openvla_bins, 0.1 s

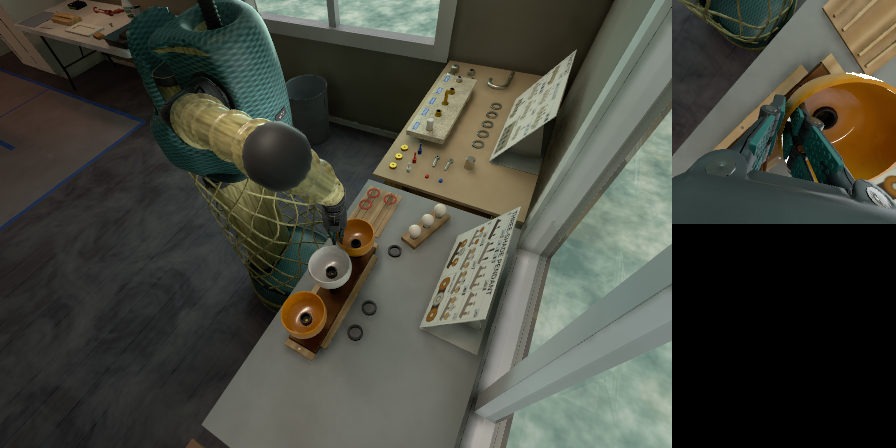R 5 47 1216, 7 60 79, 100 -4 -6, 10. Base. Camera 1144, -10 -60 -80

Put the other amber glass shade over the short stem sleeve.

128 129 130 128 128 128 0 128 128 128
